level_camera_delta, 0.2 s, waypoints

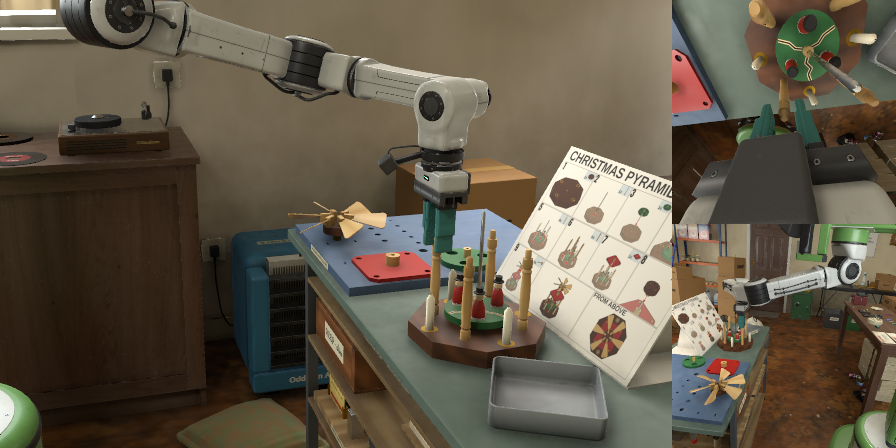R 168 413 1236, 0 100 0, 33 0 -94, 30. Base. Camera 571, 0 30 95, 100 -1 0

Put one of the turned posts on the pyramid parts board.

R500512500500500500472 B500500500
